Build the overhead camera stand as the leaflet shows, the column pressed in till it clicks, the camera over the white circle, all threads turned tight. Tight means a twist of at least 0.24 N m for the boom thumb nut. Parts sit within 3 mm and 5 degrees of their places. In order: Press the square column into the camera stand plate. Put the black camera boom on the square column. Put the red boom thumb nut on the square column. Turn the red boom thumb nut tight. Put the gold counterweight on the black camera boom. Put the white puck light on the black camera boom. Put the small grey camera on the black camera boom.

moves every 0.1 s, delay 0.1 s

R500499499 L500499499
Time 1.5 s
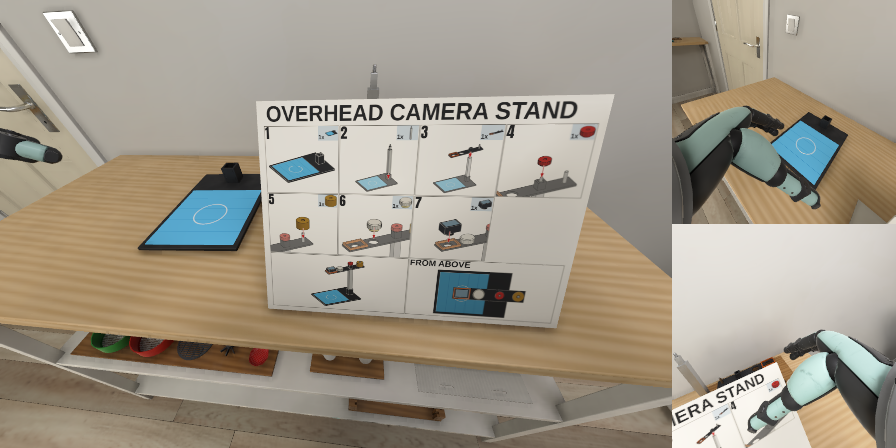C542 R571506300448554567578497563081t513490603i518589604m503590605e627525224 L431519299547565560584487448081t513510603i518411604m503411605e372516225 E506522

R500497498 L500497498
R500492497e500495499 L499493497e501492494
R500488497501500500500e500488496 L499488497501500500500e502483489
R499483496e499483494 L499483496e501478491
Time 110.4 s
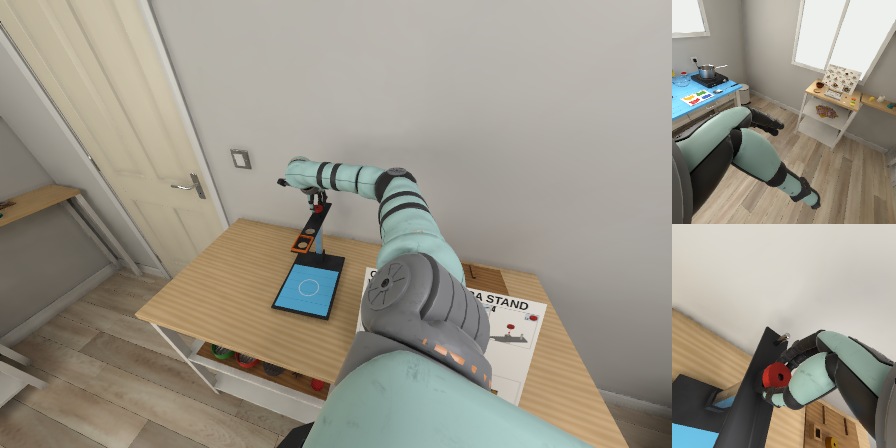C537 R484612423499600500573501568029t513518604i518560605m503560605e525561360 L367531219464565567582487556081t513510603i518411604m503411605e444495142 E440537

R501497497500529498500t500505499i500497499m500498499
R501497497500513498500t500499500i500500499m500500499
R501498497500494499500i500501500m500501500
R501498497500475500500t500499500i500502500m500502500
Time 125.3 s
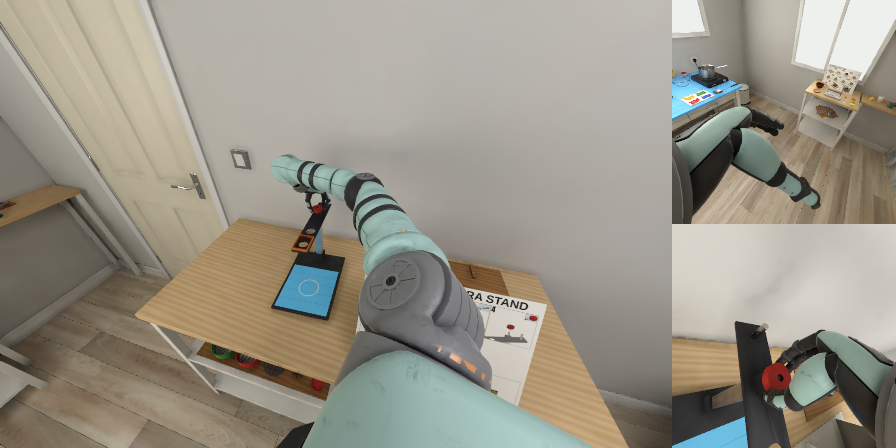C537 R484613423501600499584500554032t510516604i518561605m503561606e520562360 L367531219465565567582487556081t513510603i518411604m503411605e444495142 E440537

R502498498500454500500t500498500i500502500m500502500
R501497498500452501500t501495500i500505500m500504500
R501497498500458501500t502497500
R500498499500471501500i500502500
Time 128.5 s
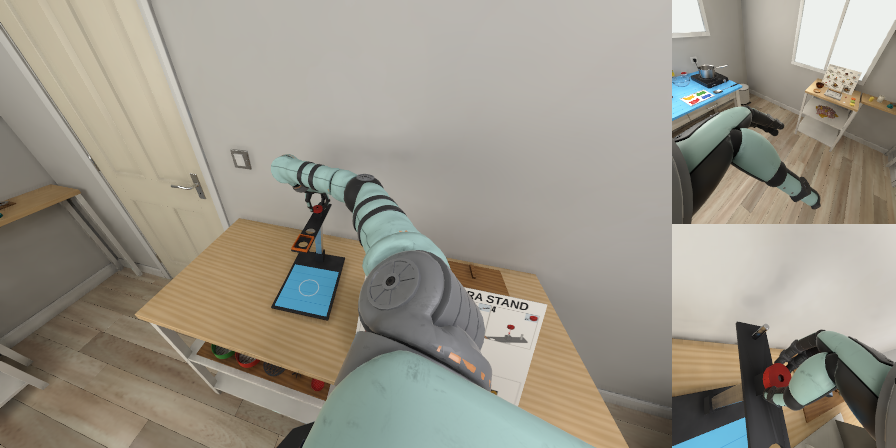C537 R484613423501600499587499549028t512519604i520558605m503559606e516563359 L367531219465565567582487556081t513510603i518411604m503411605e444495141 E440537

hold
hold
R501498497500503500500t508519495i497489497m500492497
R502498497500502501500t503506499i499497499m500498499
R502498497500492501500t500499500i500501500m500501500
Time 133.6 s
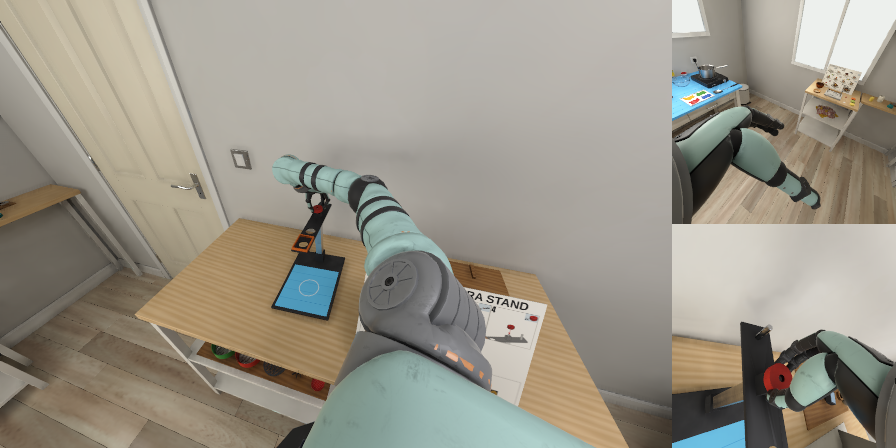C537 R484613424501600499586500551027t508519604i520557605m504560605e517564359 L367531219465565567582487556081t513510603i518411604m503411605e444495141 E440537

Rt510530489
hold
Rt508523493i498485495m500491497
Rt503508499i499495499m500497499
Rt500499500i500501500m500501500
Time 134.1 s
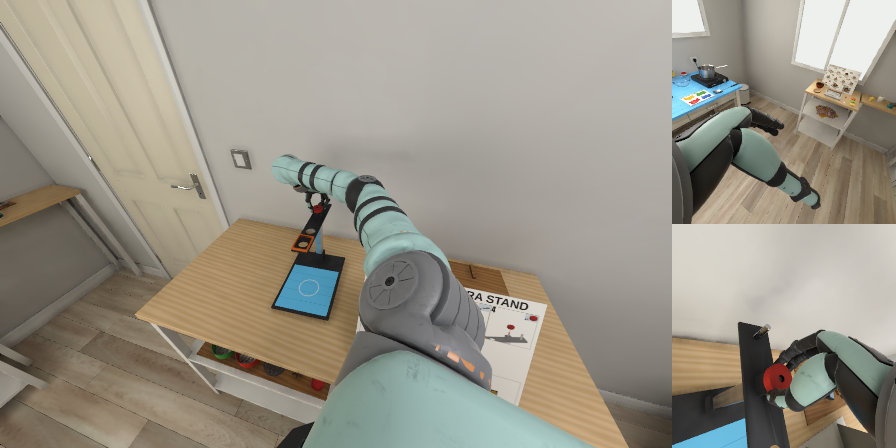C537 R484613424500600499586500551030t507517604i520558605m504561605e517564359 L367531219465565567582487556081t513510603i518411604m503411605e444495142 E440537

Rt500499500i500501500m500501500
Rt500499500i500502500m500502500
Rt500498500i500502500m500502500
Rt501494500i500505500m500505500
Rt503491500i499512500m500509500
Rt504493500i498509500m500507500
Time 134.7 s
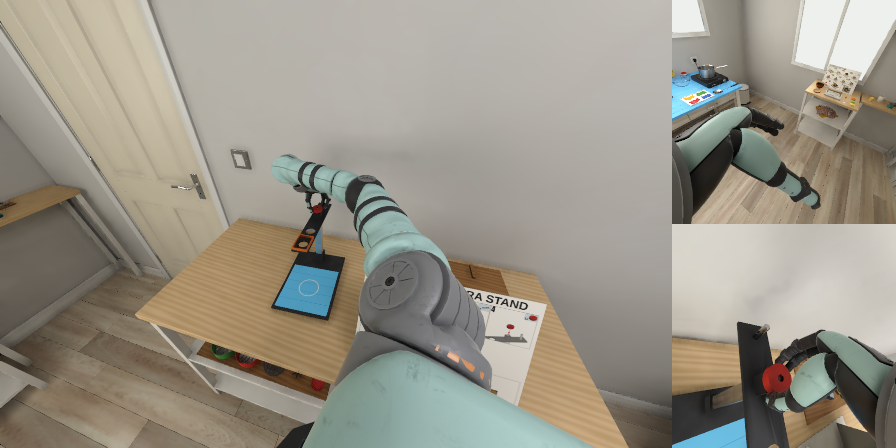C537 R484613424500600499586500550042t508512604i520565605m504567605e517564360 L367531219465565567582487556081t513510603i518411604m503411605e444495142 E440537

Rt504496500i498505500
Rt503499500m500501500
hold
hold
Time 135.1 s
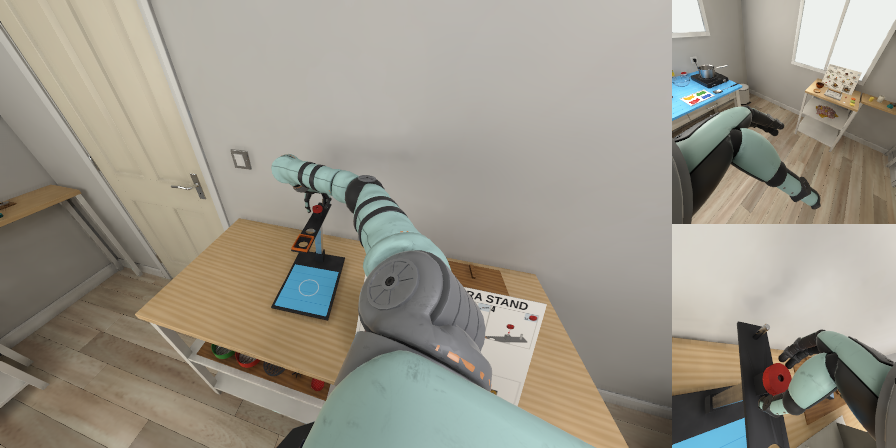C537 R483613424500600499586500550050t513508604i518570605m504570605e517564360 L367531219465565567582487556081t513510603i518411604m503411605e444495142 E440537

hold
Rt500506500i500495500m500495500
R501498498500501500500
Ri500495500m500495500
Rt500504500i500495500m500495500
R501498499501501500500t500504500i500495500m500495500
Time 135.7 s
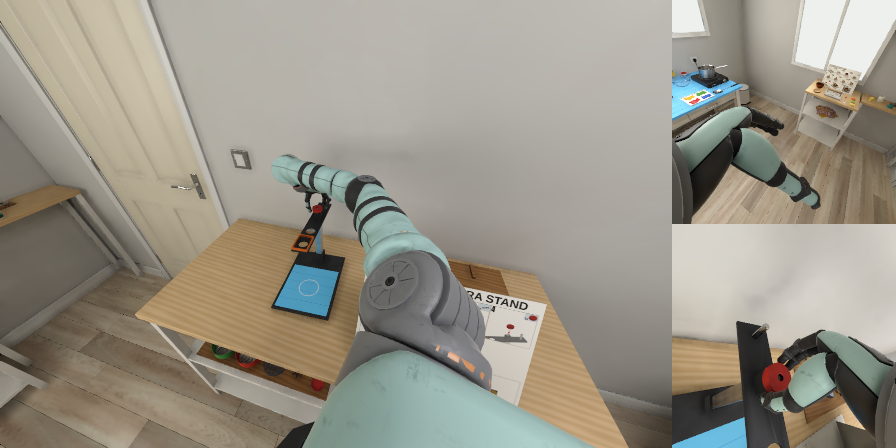C537 R484613424500600499587500549038t513514604i518564605m504565605e516564360 L367531219465565567582487556081t513510603i518411604m503411605e444495142 E440537

Rt500504500i500495500m500495500
Rt500504500i500495500m500495500
R500498499500501500500t500499500i500497500m500495500
Rt501507499i500495499m500498499
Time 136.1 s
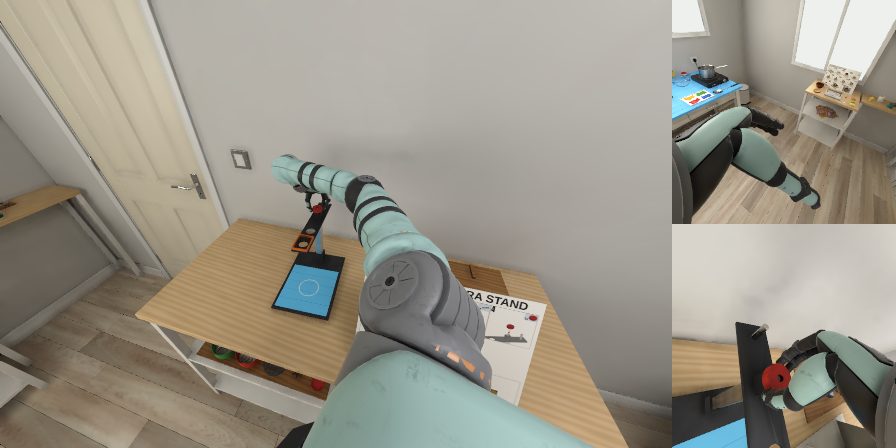C537 R484613424500600500588500548032t513516604i518560606m504560606e516564360 L367531219465565567582487556081t513510603i518411604m503411605e444495142 E440537

Rt502523494i499486496m500493497
R500498498500501500500t504537486i499477491m500489495
Rt505538483i499475490m500487495
Rt505539483i499473490m500485495
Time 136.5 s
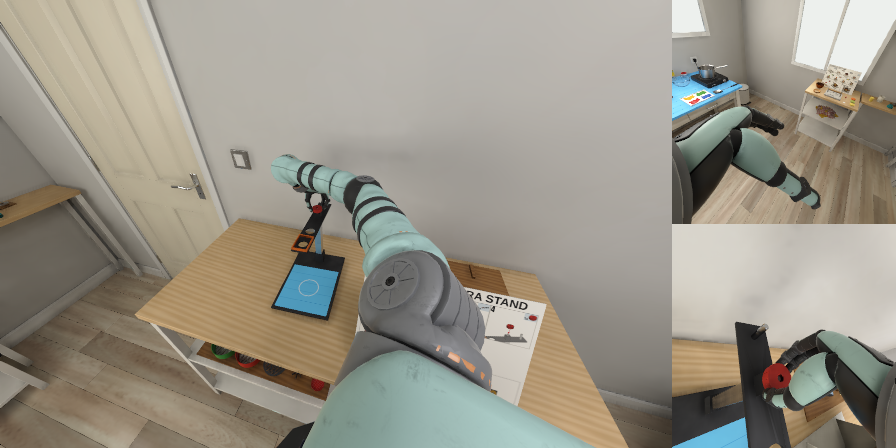C537 R483613424500600500588500547028t512518604i518559605m503559605e515564360 L366531219465565567582487556081t513510603i518411604m503411605e444495142 E440537

R501498498500501500500
R501498498500504500500i499473489
R501498498500507500500t506538482
R500498498500508500500
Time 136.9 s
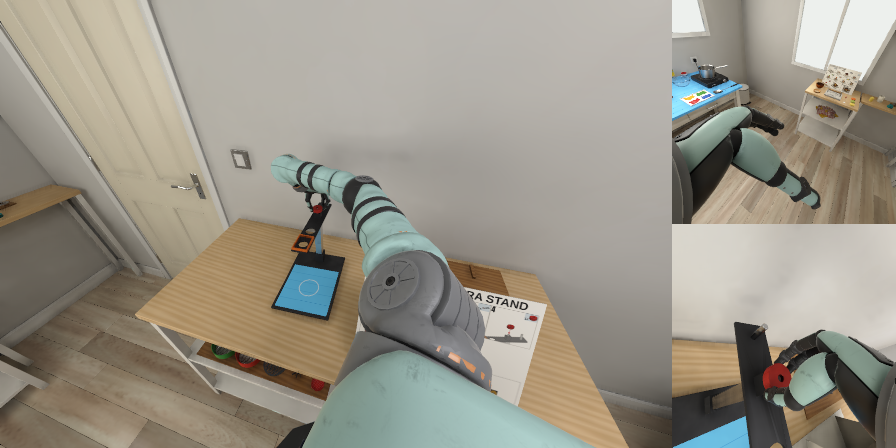C537 R484613424500600500590500544028t510518604i515558605m502559605e514564359 L367531219465565567582487556081t513510603i518411604m503411605e444495142 E440537

R500498497500509500500
R501498496500510500500
R501498496500510500500
R500498495500509500500
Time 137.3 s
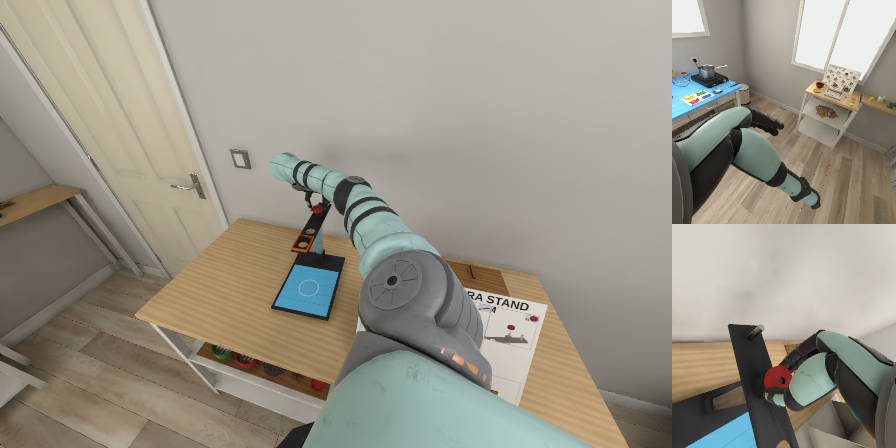C537 R484613424500600499595500530027t511519604i513557605m502559605e508564358 L367531219465565567582488556081t513510603i518411604m503411605e444495141 E440537

R500498495500508499500
R501498495501506500500
R500498494501503500500
hold
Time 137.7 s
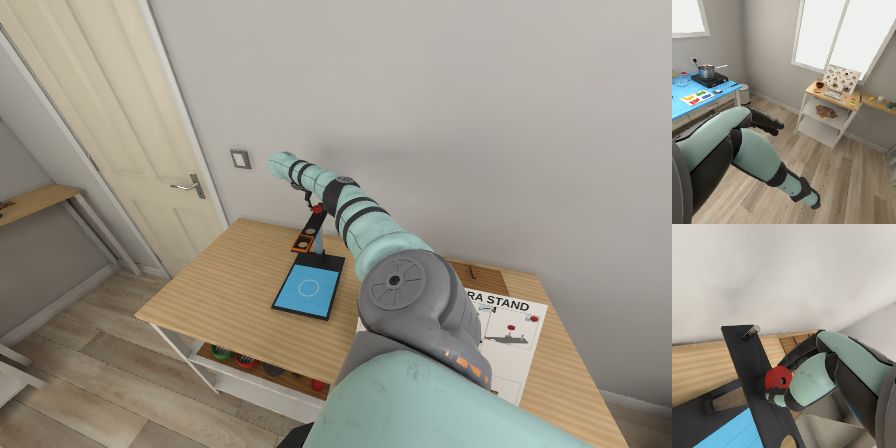C537 R484613424501600500597499523027t510519604i514557605m503559605e505564357 L367531219465565567582488556081t513510603i518411604m503411605e444495140 E440537

hold
hold
R501497496500500500500
hold
hold
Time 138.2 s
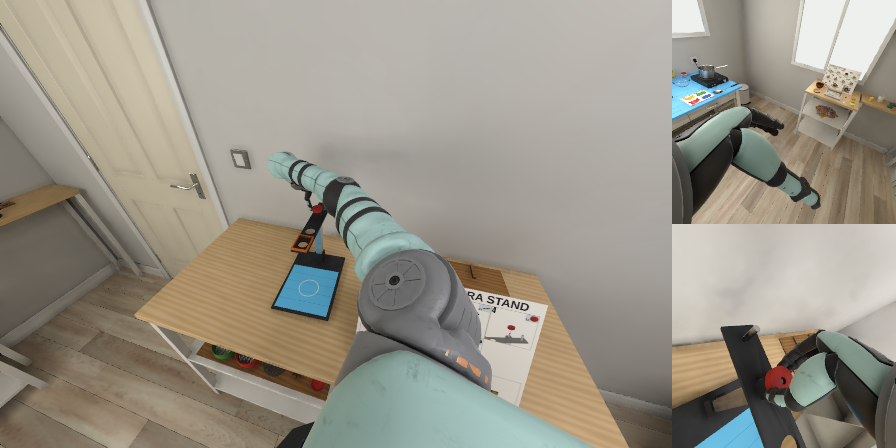C537 R484613424501600500597499524027t510519604i514557605m502559605e504564357 L367531219465565567582487556081t513510603i518411604m503411605e444495141 E440537

hold
R501497495t505525492i502485495m501491497
R501497494501502501500t501504500i501497500m500498500
R500497494502502501500t500499500i499501500m500501500
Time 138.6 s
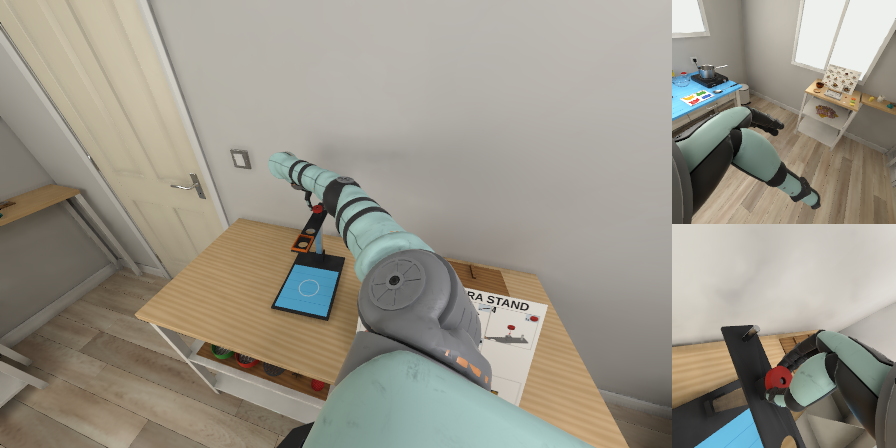C537 R484613424501600500597499524028t510518604i515558605m503560605e505564357 L367531219465565567582488556081t513510603i518411604m503411605e444495141 E440537

Rt500499500i499501500m499501500
R500497495501500500500t500499500i499501500m500502500
R500496496502500500500t500498500i499501500m500502500
R501488498t500493499i500506499m500507499
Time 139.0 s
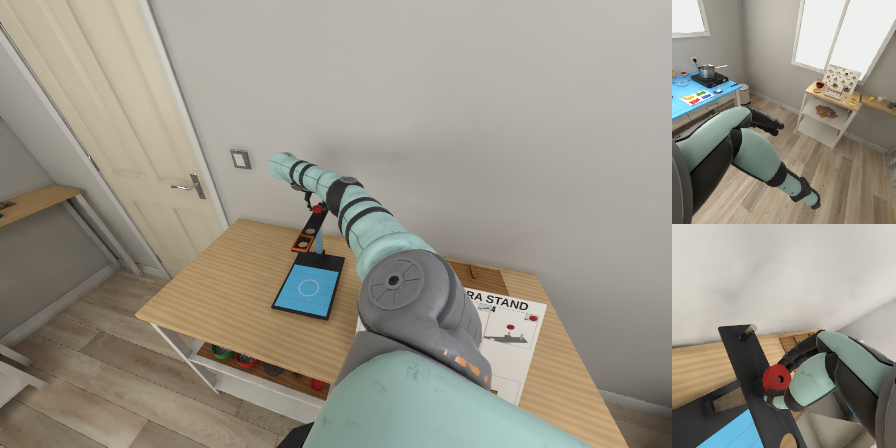C537 R484612424500600503597499523034t510516604i515562605m502562606e507564358 L367531219465565567582487556081t513510603i518411604m503411605e444495142 E440537

R505479498499500500500t501497500i501505500m500503500
R520480497497497499500t502494500i502510500m501507500
R537486497496493497500t502491500i502512500m501510500
R550499497494491496500i502509500
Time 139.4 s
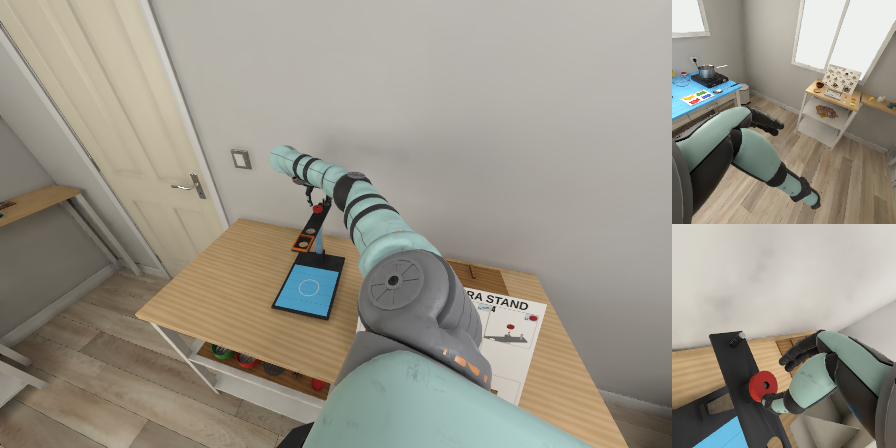C537 R490606423501600501597498526046t511510604i516570605m503568606e518560360 L367531219465565567582487556081t513510603i518411604m503411605e444495142 E440537

R557511497493491495500t501494500i501504500
R558516496493491495500i501500500
R557517496493490495500
R556517495492490495500
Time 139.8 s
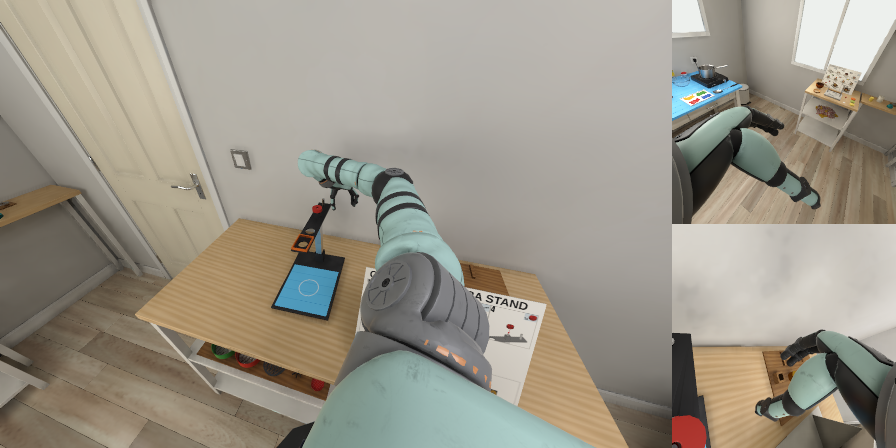C537 R517612422511599491591494542061t513503604i517576605m503576605e538558358 L366531219465565567582487556081t513510603i518411604m503411605e443495142 E440537

R555517493492490495500
R554519491493490495500
R553521489493490495500
R552524487493490495500
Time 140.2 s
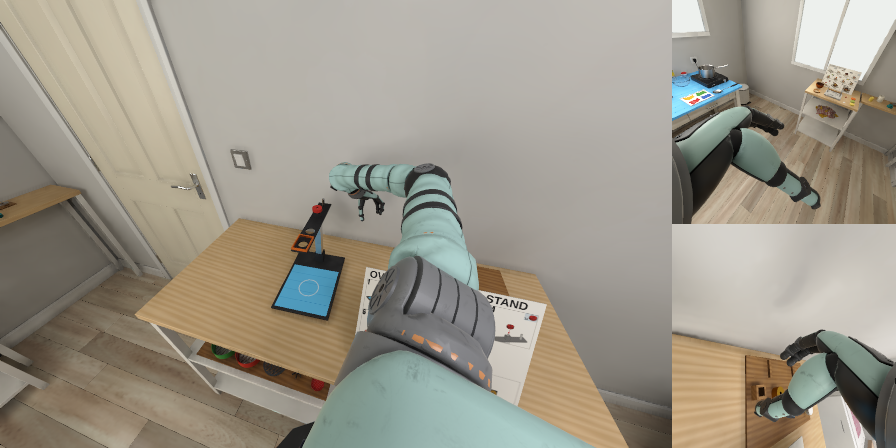C537 R542622418521596482582493557061t513502604i518575605m503576605e552553354 L366531219465565567582487556081t513510603i518411604m503411605e443495142 E440537

R551526485493490495500
R549527483493490495500
R546528482493490495500
R544530480493490495500
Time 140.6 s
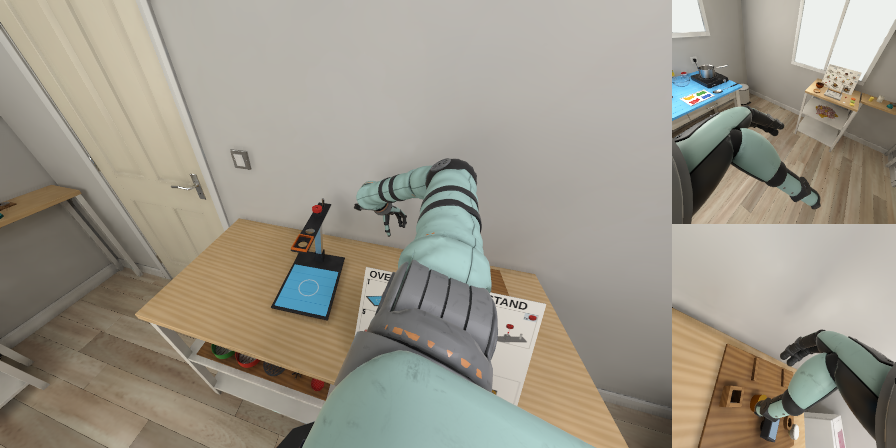C537 R561633412530592476573494568061t513502604i518575605m503576605e558550351 L366531219465565567582487556081t513510603i518411604m503411605e443495142 E440537

R543532478494490495500
R542532477494490495500
R541532476493490495500
R538530478494491496500
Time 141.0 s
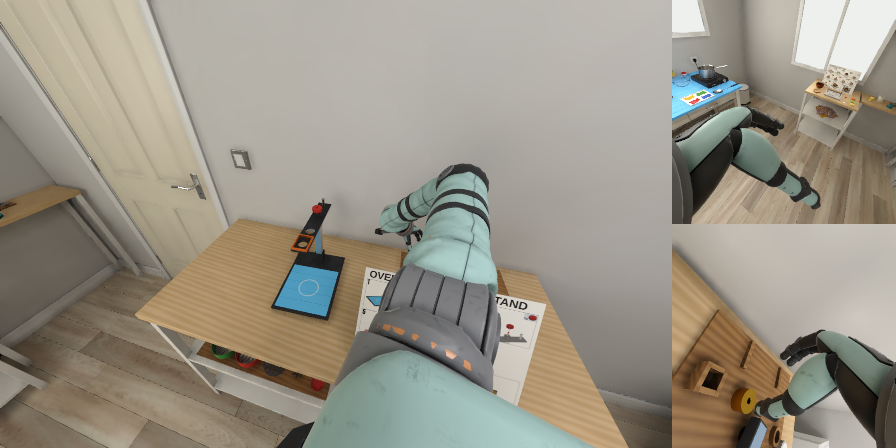C537 R583650401542586471560497580061t513502604i518575605m503576605e563555349 L366531219465565567582487556081t513510603i518411604m503411605e443495142 E440537

R533526481495492496500
R524519485497494497500
R515511490498497498500
R507504495
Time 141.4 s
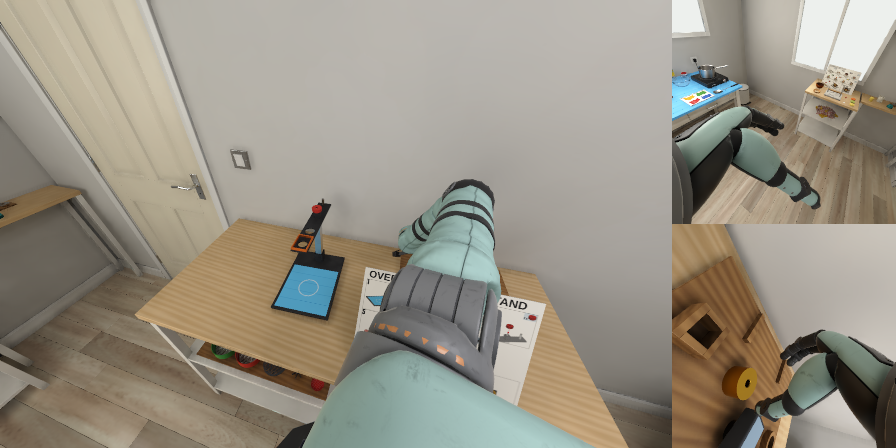C537 R594659395548582471552500585061t513502604i518575605m503576605e566560347 L366531219464565567582488556081t513510603i518411604m503411605e443495142 E440537

R501500498500499500500
hold
hold
hold
